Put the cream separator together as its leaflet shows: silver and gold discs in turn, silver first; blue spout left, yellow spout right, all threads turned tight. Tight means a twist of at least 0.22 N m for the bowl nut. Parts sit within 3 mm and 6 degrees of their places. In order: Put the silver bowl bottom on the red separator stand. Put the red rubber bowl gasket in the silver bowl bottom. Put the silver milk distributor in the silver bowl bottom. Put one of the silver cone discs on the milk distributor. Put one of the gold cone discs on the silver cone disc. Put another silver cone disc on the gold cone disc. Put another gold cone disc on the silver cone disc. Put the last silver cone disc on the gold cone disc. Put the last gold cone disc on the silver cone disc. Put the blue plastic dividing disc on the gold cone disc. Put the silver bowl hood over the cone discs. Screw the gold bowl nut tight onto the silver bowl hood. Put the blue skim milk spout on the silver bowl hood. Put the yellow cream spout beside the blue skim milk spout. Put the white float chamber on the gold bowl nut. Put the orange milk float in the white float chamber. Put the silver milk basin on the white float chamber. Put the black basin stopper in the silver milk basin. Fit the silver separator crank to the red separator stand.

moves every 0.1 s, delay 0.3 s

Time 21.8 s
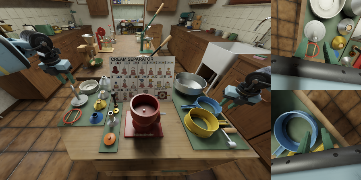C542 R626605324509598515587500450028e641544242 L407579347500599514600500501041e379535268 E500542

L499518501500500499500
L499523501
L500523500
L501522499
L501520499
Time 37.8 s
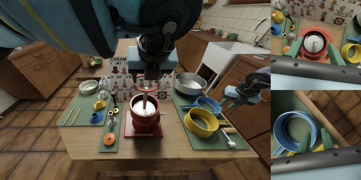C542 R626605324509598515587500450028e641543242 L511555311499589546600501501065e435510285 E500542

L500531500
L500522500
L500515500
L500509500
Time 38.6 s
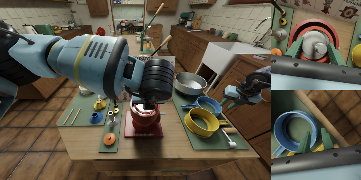C542 R626605324509598515587500450028e641543242 L511580311500588547600500500065e436520289 E500542

L499504501
L499509502
L499511502
L500511501
L500510500
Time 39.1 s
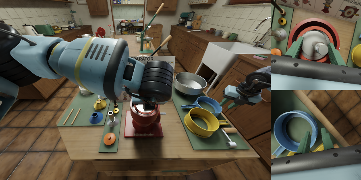C542 R626605324509598515587500450028e641543242 L511582311500588547600500500065e436521290 E500542

L500508500
L500504500500499500500
hold
hold
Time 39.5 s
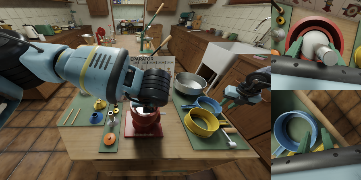C542 R626605324509598515587500450028e641543242 L511586311500588547600500500065e436524290 E500542

L500501500500500501495
hold
hold
hold
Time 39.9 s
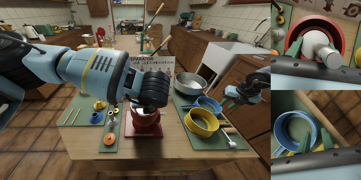C542 R626605324509598515587500450028e641543242 L511587311500588547600500501064e436524291 E500542

L499500500
L499495500
L500486500
L500473500e498484495
L500464500499500500500e496479493
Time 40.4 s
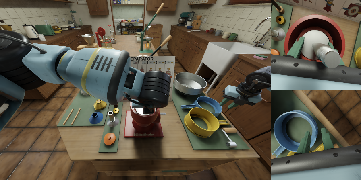C542 R626605324509598515587500450028e641543242 L511586311499588547600500501060e436523290 E500542

L500455500497500500500
L500451499495500500500
L498449498495500500500
L495451496495500500500
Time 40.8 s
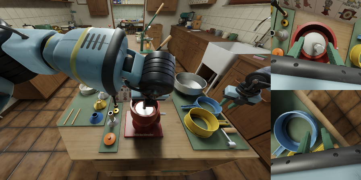C542 R626605324509598515587500450028e641543242 L511571311499589545600500501060e435516288 E500542

L487460492495500500500
L478473488495500500500
L470496485495500500500
L464517483495500500495
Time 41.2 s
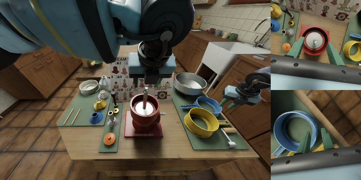C542 R626605324509598515587500450028e641543242 L508550309499592538600500501060e432508284 E500542

L461530488494499500500e460516499
L460533495494499500495e460518497
L461532505494500500500
L462532512494500500495
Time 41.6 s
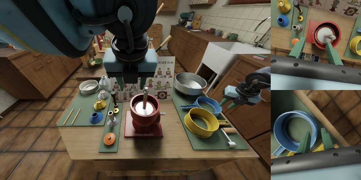C542 R626605324509598515587500450028e641543242 L493555303500595531600500501055e417511283 E500542

L466535516494500500500
L471539516495500500500
L478543513495500500500
L484545509495500500500
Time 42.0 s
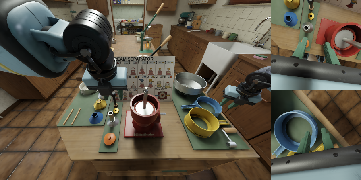C542 R626605324509598515587500450028e641543242 L477569307500597523600500501044e401522281 E500542

L490540505496500500500
L496531502497500500500e497513501
L498520500
L500512500
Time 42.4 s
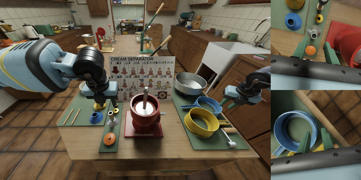C542 R626605324509598515587500450028e641543242 L469588311500599515600500501044e395534281 E500542

L500509500
L500507500
L500504500
hold
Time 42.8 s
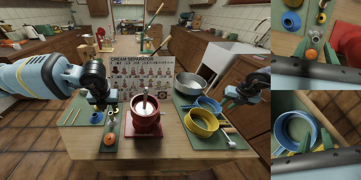C542 R626605324509598515587500450028e641543242 L469595311500599514600500501044e395536282 E500542

L500500500
hold
L500502500
L500508500499500500500
L500515500
L500519500
